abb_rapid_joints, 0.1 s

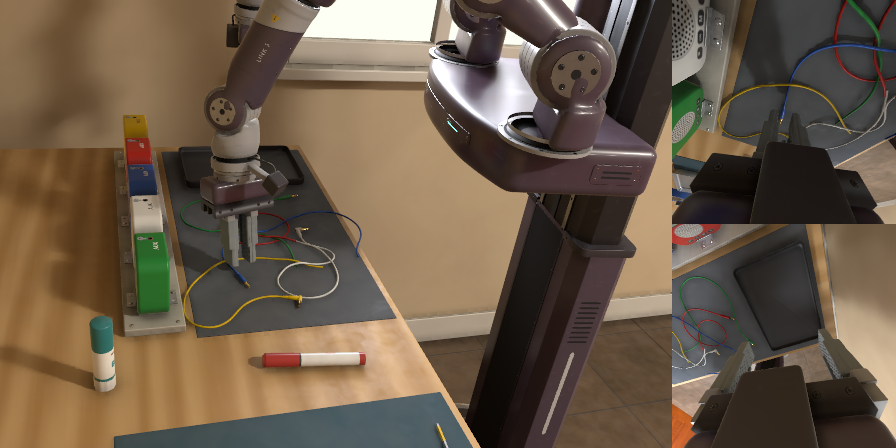R joints 7 23 28 94 0 35 -7, 451 -235 172, 0 0 -100, 0 -100 0, 94. L joints -11 53 20 82 -16 33 -39, 470 142 40, -8 17 -98, -90 -44 0, 18. Torso joints 809. Camera 511 1019 602, -18 -85 -49, -98 14 11
T_ROB_R: MoveAbsJ [6.7,23.2,28.1,93.7,0.0,35.0,-6.7], vmax, fine, tool0;
T_ROB_R: g_MoveTo 94.0;
T_ROB_L: MoveAbsJ [-11.2,52.5,20.3,82.0,-15.9,32.7,-38.5], vmax, fine, tool0;
T_ROB_L: g_MoveTo 18.0;
Set_torso [809.4];

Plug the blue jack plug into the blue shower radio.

T_ROB_L: MoveAbsJ [-10.9,54.7,20.9,80.8,-16.8,31.2,-38.1], vmax, fine, tool0;
